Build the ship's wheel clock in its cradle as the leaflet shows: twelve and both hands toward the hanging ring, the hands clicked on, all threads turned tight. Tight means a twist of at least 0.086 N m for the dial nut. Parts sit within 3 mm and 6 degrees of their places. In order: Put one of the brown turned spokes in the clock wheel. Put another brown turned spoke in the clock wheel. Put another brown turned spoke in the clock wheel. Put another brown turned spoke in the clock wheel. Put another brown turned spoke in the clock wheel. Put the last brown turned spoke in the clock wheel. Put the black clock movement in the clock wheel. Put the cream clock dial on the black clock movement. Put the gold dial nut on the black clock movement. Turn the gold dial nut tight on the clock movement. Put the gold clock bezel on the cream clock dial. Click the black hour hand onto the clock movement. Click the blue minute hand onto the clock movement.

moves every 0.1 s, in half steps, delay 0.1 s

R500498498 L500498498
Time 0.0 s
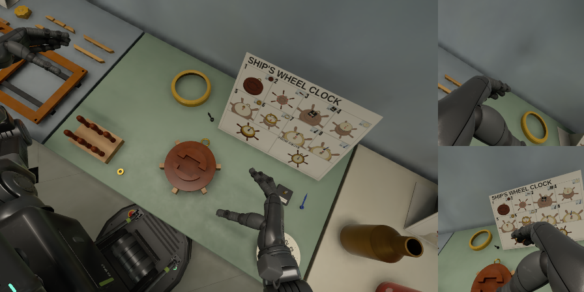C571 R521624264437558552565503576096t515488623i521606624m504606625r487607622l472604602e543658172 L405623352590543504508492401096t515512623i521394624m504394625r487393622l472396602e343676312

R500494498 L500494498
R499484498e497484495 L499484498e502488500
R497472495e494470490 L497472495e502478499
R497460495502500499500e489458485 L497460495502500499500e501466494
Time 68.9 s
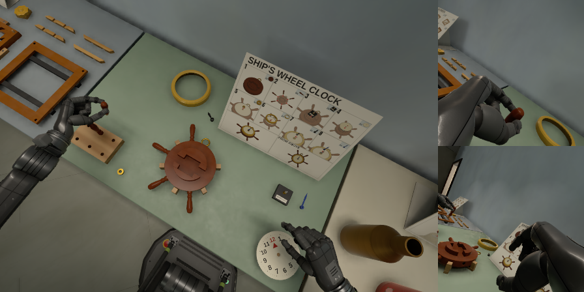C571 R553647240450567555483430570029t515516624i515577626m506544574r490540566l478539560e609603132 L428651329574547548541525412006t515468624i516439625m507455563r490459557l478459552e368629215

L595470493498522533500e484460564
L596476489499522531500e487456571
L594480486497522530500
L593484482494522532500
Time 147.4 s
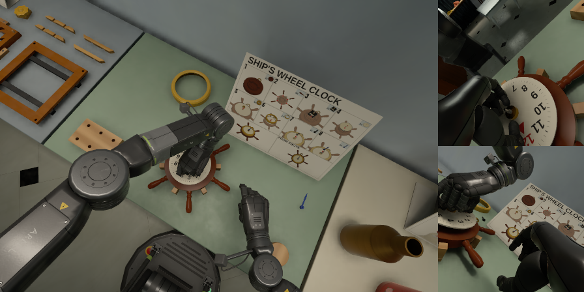C571 R530673266490587548502451587030t514516625i515577625m506543574r490540566l478539559e581616164 L490681294500600500534500594016t517475606i517431608m506456574r490460566l478461560e451608267

L493500502500390498500
L495498503500390498500
L495496503500388498500
L496496501500388498500
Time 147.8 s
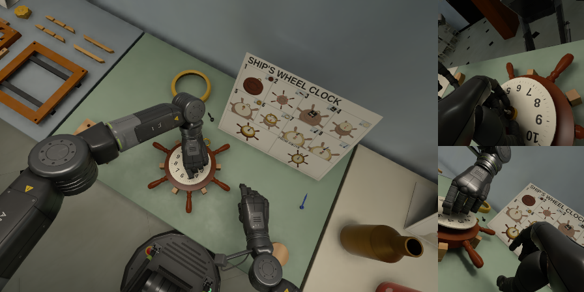C571 R530673267490587548502452587030t514516625i515577625m506543574r490540566l478539559e581616164 L490682294500600500465500594016t517475606i517431608m506456574r490460566l478461560e427611275

L494496499500388498500
L496496499500396498500e386492503
L499496498500434498500
L499496496500474498500
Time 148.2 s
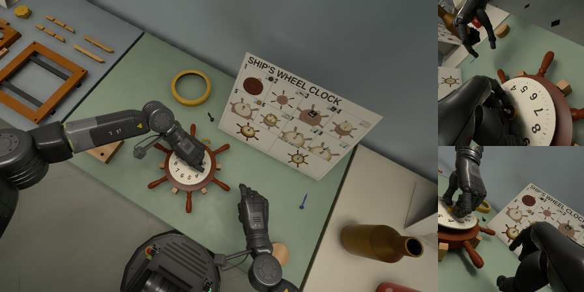C571 R529673266491587548502451587030t514516625i515577625m506543574r490540566l478539559e581616164 L489681295500600499413500548016t517475606i517431608m506456574r490460566l478461560e405610276

L501498496
hold
Lt500497500i500503500
L499498498502502499500t500495500i501505500
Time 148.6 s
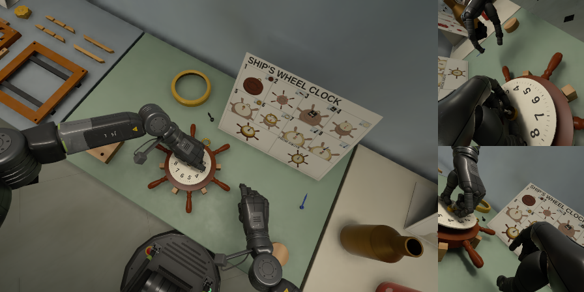C571 R530673267490587548502452587030t514516625i515577625m506543574r490540566l478539559e581616164 L489681294500600500412500548014t517474606i517433608m506456574r490460566l478461560e404610276

L498500500i501505500
L500500500500504500500i501505500
Li500504500
L500498498500504500500t500503500i500501500
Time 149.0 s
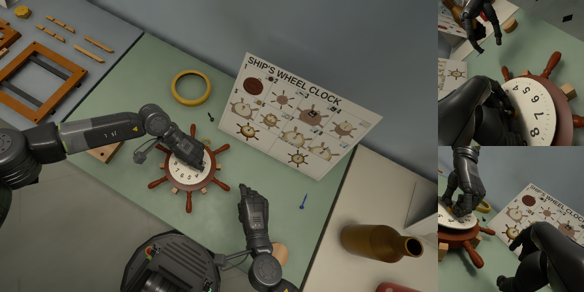C571 R530673266490587548502452587030t514516625i515577625m506543574r490540566l478539559e581616164 L489682295500600500413500550009t518471607i518437608m507456574r490460566l478461560e405610276

L499498498500510500500t500500499i500502498r500500499l501500499
L499498498500546500500t500496498i501505497m500500497r500500497l501500497
L500498498502588500500
L502498499502608500500t500499499i500503499m500500497r500500497l501500497
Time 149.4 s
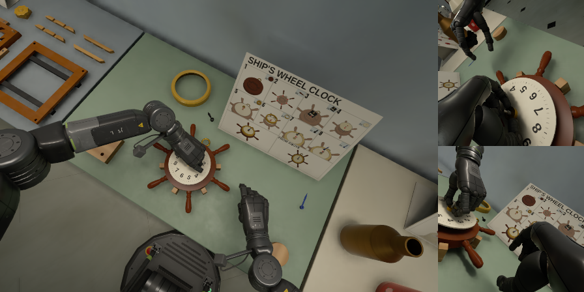C571 R529673266491587548502452587030t514516625i515577625m506543574r490540566l478539559e581616164 L489682295500600500434500576008t518470606i518438607m507456571r490460563l479461557e414611276

L503498497500612500500t500497499i501505499m500500497r500500497l500500498
L501498496500612500500m500500497l500500498
L499496496502614500500t500496499i501506498m500500497r500500497l500500498
L499496496501614502500t500496498i501507497m500500497l501499498
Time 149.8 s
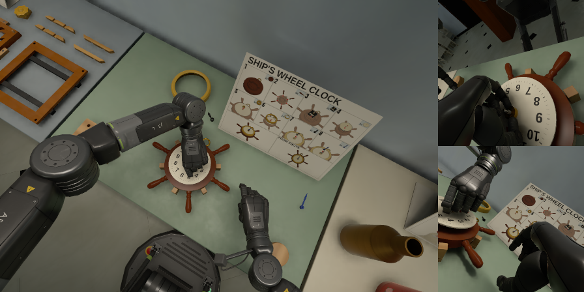C571 R530673267490587548502452587030t514516625i515577625m506543574r490540566l478539559e581616164 L489682294502600500510500600008t518469606i518438608m507456568r490460560l479461555e441609271

L499498496501612502500t500495498m500500497r500499497l500499498
L499498496501612502500m500500497l500499498
L497498497502614500500m500500497r499499498l500499498
L496498499502614500500m500499498r499499498
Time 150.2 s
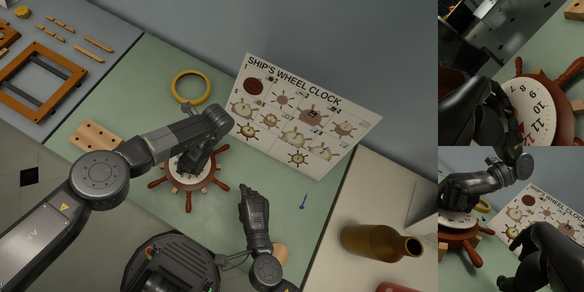C571 R530673266490587548502451587030t514516625i515577625m506543574r490540566l478539559e581616164 L490682293501600499580500560007t518469606i518438608m507456564r490459557l479459552e453606266

L494498499502612500500
L496498499502610500500
L496498499502610500500r500498499l500499499
L496498499502612500500
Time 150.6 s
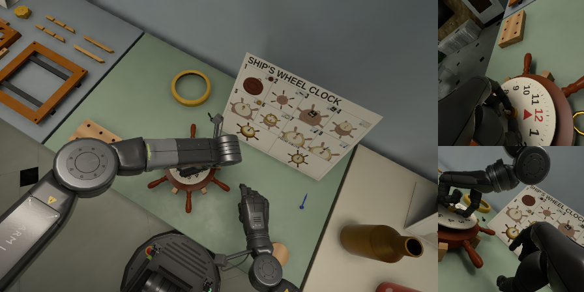C571 R530673266490587548502451587030t514516625i515577625m506543574r490540566l478539559e581616164 L489682294500600500596500472008t518469606i518438608m507455563r490457556l478458551e447600272

L496498499500612500500
L496498501500610500500
L496498499500604500500t500497498i501506497
L496498499500562500500t500499499i500502499
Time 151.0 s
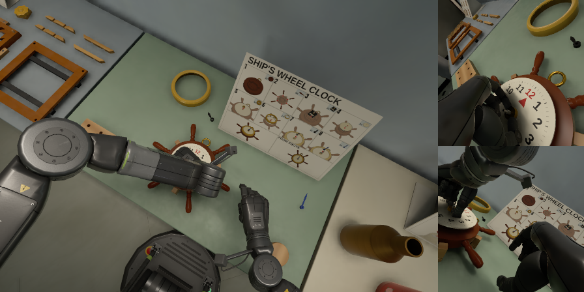C571 R530673266490587548502451587030t514516625i515577625m506543574r490540566l478539559e581616164 L488682294500600500556500417008t517469606i518438608m507455563r490457556l478458551e437591277

L499498498t500501500i500499500
Lt500502500
Lt500503500i500498500
L498498500500496500500i500498500
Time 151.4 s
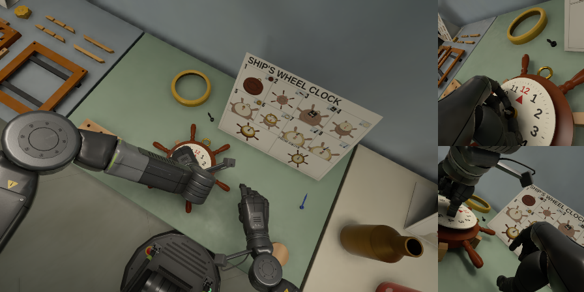C571 R530673266490587548502452587030t514516625i515577625m506543574r490540566l478539559e581616164 L488682294500600500548500412011t518471606i518436608m507455563r490457556l478458551e435590278

L499498498500488500500t499503500i499496500
L499498498500452500500i499496500m500500501r500501501l500501501
L500498498500412500500t500502500m500501504r500502502l500502502
L500498498500394500500m500501505r500502503l501502503
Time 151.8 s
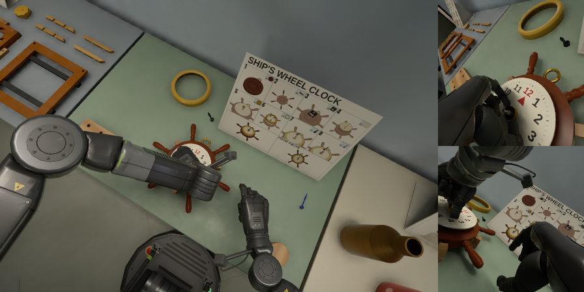C571 R530673266490587548502452587030t514516625i515577625m506543574r490540566l478539559e581616164 L489682294500600500581500441016t517474606i517431608m507456565r490458557l478459552e440594276

L500498498500390500500m500501506r500503503l501502503
L500498498500390500500m500500505r500501505l501501505
L500498498500390500500m500500505
L498498500500388500500i500501499r500500503l500500503
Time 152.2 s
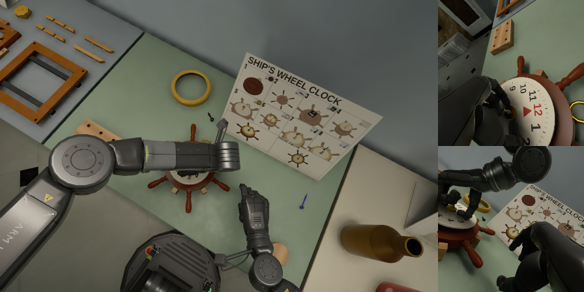C571 R530673266490587548502452587030t514516625i515577625m506543574r490540566l478539559e581616164 L489682293500600500598500519016t517474606i517431608m507456572r490460562l479461557e449603270

L498498501500390500500m500500503r500500502l500500502
L498498501500390500500r500500502l500500502
L498498501500390498500r500500502
L497498503500390498500r500500502
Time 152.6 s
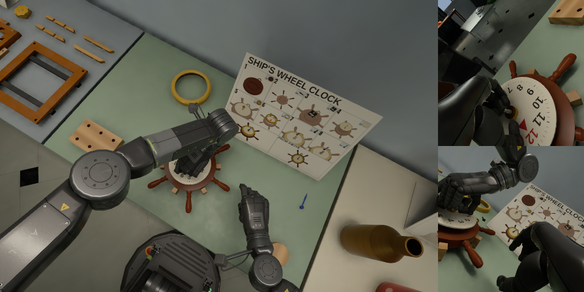C571 R530673266490587548502452587030t514516625i515577625m506543574r490540566l478539559e581616164 L490682293500600500562500579016t517475606i517432607m507456574r490460565l478461559e453607266

L495498503500388500500
L495500503500390500500
L495498503500390498500
L495496503500390498500
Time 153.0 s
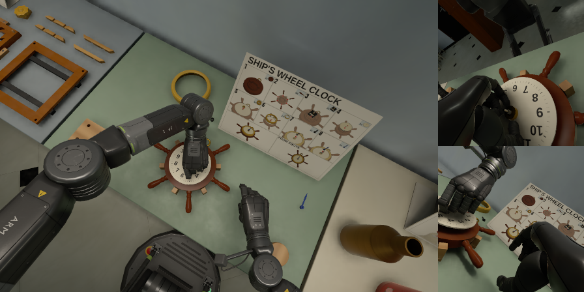C571 R530673266490587548502452587030t514516625i515577625m506543574r490540566l478539559e581616164 L490682294499600500475500597015t517475606i517432607m507456574r490460566l479461559e434610273

L495496503500388498500i500500501e361506521
L496498499500388498500
L497496497500396498500
L497496497500434498500
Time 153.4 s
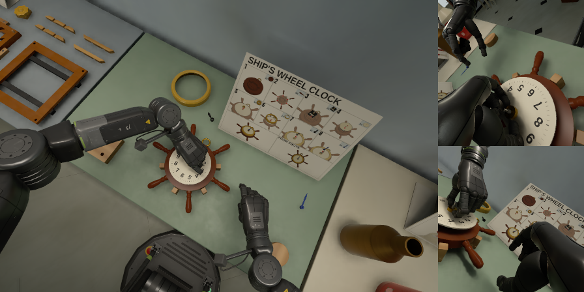C571 R529673266490587548502452587030t514516625i515577625m506543574r490540566l478539559e581616164 L489682295499600499418500558015t517475606i517432608m507456574r490460566l479461559e408611276

hold
hold
hold
L499498496t500497500i500503500
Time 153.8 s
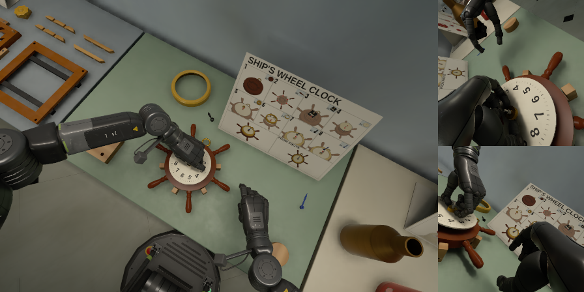C571 R530673267490587548502452587030t514516625i515577625m506543574r490540566l478539559e581616164 L489682295500600500413500549015t517474606i517432608m507456574r490460566l479461559e404610276

Lt500495500i500505500
L499498498500504498500i500505500
Li501505500
L500498498500502500500t500502500i500501499
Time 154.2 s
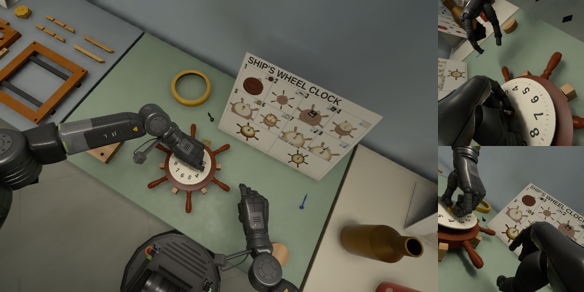C571 R530673266490587548502452587030t514516625i515577625m506543574r490540566l478539559e581616164 L489682295501600500413501550009t517471606i518437609m507456574r490460566l479461559e404610276

L500498498502510500500t500500499i501503498m500500499r500500499l500500499
L500500498502548500500t500496498i501505497m500500497r500500497l501500497
L500498498500588500500t500494498i501506497
L501498496500606500500m500500497r500500497l501499497
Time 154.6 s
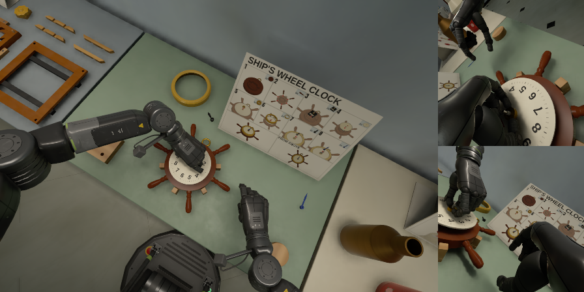C571 R529673266491587548502452587030t514516625i515577625m506543574r490540566l478539559e581616164 L489682294501600500435500576008t517470605i518438607m507456572r490460563l479461557e415611276

L501496496500610500500t500494498i501508497m500500497r500500497l501500498
L501498496501612502500m500500497l500500498
L501498496501612502500m500500497r500500497l500500498
L499498496502612500500t500495498m500500497l500500498
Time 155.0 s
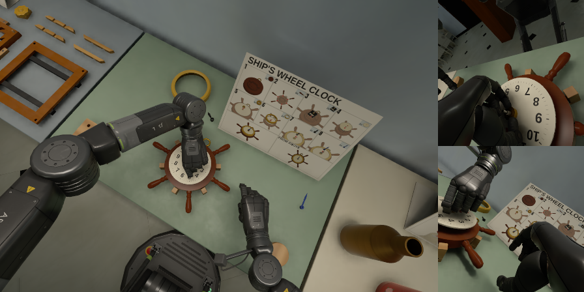C571 R530673266490587548502452587030t514516625i515577625m506543574r490540566l478539559e581616164 L489682294501600500520500598007t518469606i518438608m507456568r490460560l479460554e442609271

L499498496502612500500m500500497r500499497l500499498
L499498496501614502500
L497496495501612502500m500500497l500499498
L497496495502614500500r500499499
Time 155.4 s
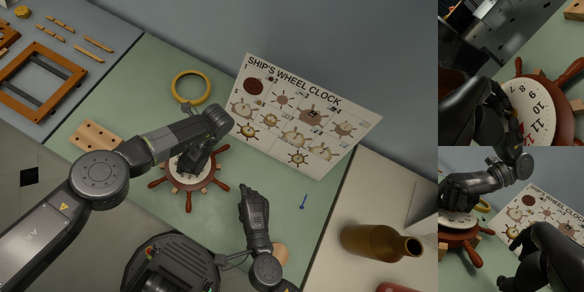C571 R530673266490587548502452587030t514516625i515577625m506543574r490540566l478539559e581616164 L489682294500600499580500561007t519469606i518438608m507456565r490459557l479459552e453606266

L497498497502612500500
L497498497502612500500
L497498497502612500500t498495497m500499499r499499499l500499500
L497498497500612498500
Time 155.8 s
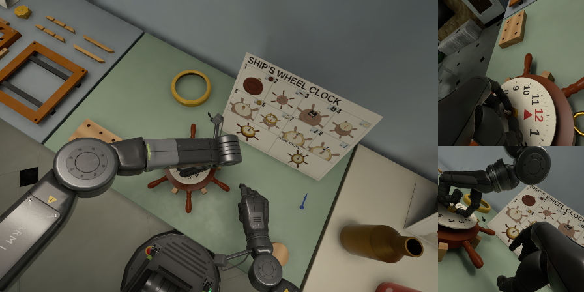C571 R530673266490587548502452587030t514516625i515577625m506543574r490540566l478539559e581616164 L489682293500600500596500473007t519469606i518438608m507455563r490458556l478459551e447600272

L498498500500614498500
L498498500500614500500
L499498498500606500500t499496498i501506497r500499500
L497498495500564500500t500499499i500502499
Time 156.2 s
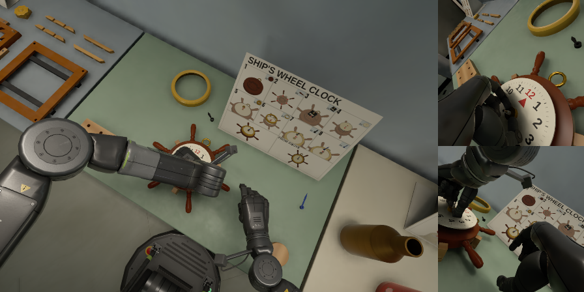C571 R530673266490587548502452587030t514516625i515577625m506543574r490540566l478539559e581616164 L489682294500600500556500417008t518469606i518438608m507455562r490458556l478458551e437592277

Lt500501500i500499500r500501500
Lt500502500i500499500r500501500
Lt500503501i500498500
L499498498500496498500t500503500
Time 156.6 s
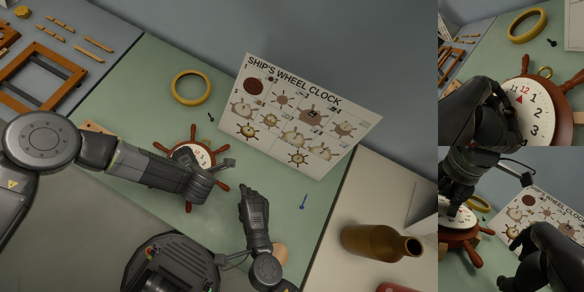C571 R530673266490587548502452587030t514516625i515577625m506543574r490540566l478539559e581616164 L489682293500600500548500412011t518471607i518435608m507455562r490458556l478458551e435590278

L498498500500488498500t500504500i500495499m500501502r500500501l500501501
L498498500500452500500t499503500i499496499m500501506r500501504l500500503
L500498498500414500500l500501504
L503500497500394500500m500500506r500501507
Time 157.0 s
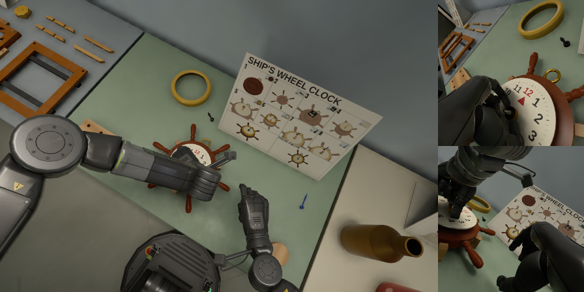C571 R530673266490587548502452587030t514516625i515577625m506543574r490540566l478539559e581616164 L489682293501600500581500441016t517475607i517431608m507456568r490459560l478459555e440594276

L502498499500388500500i500501500m500500506l501503504
L500498498498388500500i500501500r500500504l501502503
L498498500498388500500r500500502l501501503
L498498500500390500500m499500501
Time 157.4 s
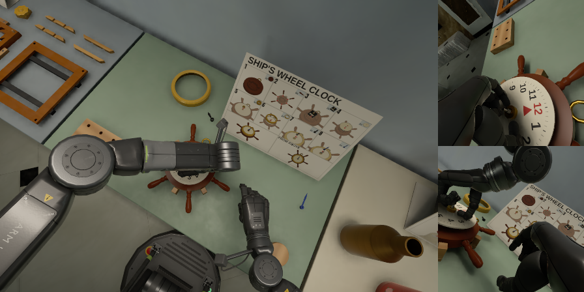C571 R530673266490587548502452587030t514516625i515577625m506543574r490540566l478539559e581616164 L489682293501600500598500520016t517475607i517432608m507456573r490460566l479461558e449603270

L498498501500392500500
L498498501500392500500m500500501l500500501
L498498501500388500500
L498498501500390500500
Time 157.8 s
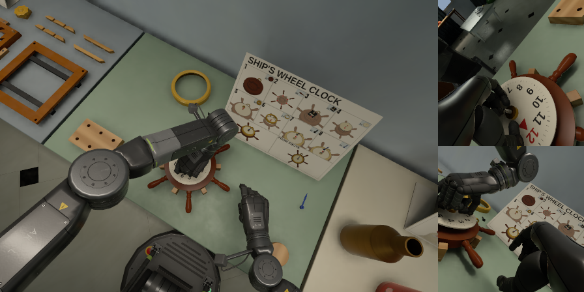C571 R530673266490587548502452587030t514516625i515577625m506543574r490540566l478539559e581616164 L490682293500600500561500579016t517475607i517432608m506456574r490460566l479461559e453607266

L495500503500390500500
L495498503500390498500
L495498503500388498500
L495498503500388498500e364508534
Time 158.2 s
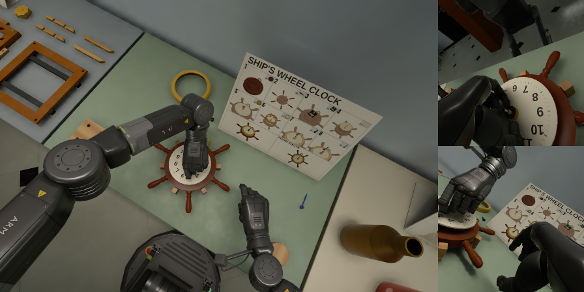C571 R530673266490587548502452587030t514516625i515577625m506543574r490540566l478539559e581616164 L490682294500600500475500597016t517475607i517432607m506456574r490460566l479461559e434610273

L496496501500388498500
L496496499500388498500
L496496499500398498500
L497496497500434498500
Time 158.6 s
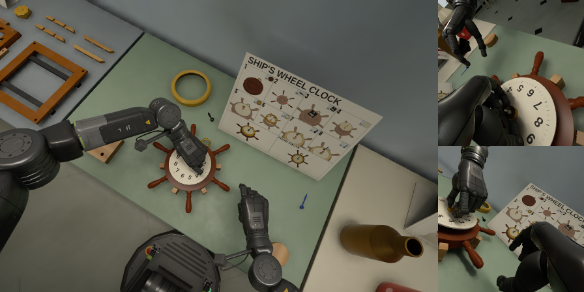C571 R529673266490587548502452587030t514516625i515577625m506543574r490540566l478539559e581616164 L489682295499600499415500552016t517475607i517432608m506456574r490460566l479461559e408610276

hold
hold
L500500498500500498500
hold
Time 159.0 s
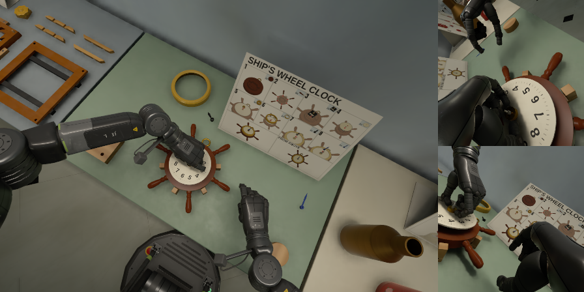C571 R530673267490587548502452587030t514516625i515577625m506543574r490540566l478539559e581616164 L489682294500600499412500548016t517475607i517432608m506456574r490460566l479461559e404610276

hold
hold
hold
L498498500502502500500t500495500i500505500
hold
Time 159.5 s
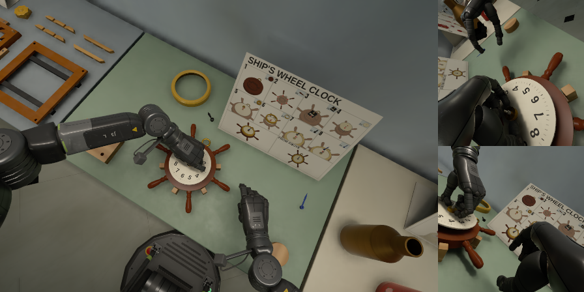C571 R530673266490587548502452587030t514516625i515577625m506543574r490540566l478539559e581616164 L489682294501600500412501548016t517475607i517432608m506456574r490460566l479461559e404610276

L499498498500504500500i500505500
L499498498i501505500
L499498498500502500500t500499498i500504498
L499498498500510500500t501490495i502511494m500500497r500500498l500499498
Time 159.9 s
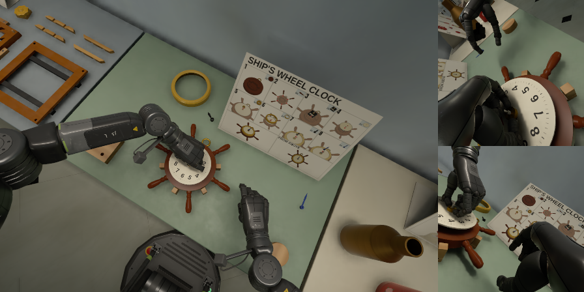C571 R530673267490587548502452587030t514516625i515577625m506543574r490540566l478539559e581616164 L489682295500600500413501550009t517471607i518437608m506456574r490460566l479461559e404610276

L500498498500548500500t502482491i504517489r500500497l501500497
L500498498502586500500t503480490i504519488m500500497l501499497
L503498497502608500500t504479489i505521487m500500497r500500497l501499498
L503498497500612500500i505522487m500500497r500500497l501500498
